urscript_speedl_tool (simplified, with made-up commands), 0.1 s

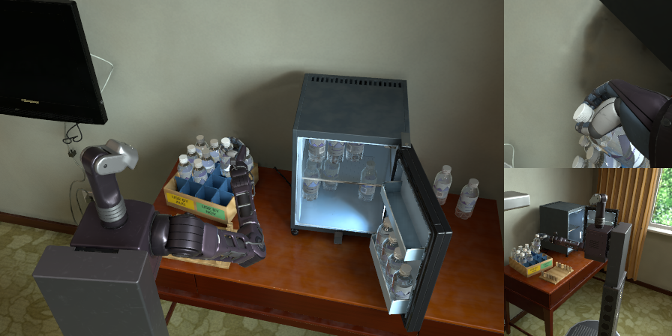R -133 1148 1449, -71 -9 70, 70 -5 71, 23, tips 12 18 104, 20 55 105, 5 53 105, -8 36 47, -18 35 42. Base. Camera 1425, -2 66 75, 100 3 0

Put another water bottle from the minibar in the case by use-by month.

speedl(in_tool([-0.041, 0.025, 0.102, 0.00, 0.00, 0.00]), a=5)
rq_move(229)
set_thumb([0.000, 0.000, 0.000])
set_index([0.000, 0.000, 0.000])
set_middle([0.000, 0.000, 0.000])
set_ring([0.000, 0.000, 0.000])
set_little([0.000, 0.000, 0.000])
set_base([0.000, 0.000, 0.00])
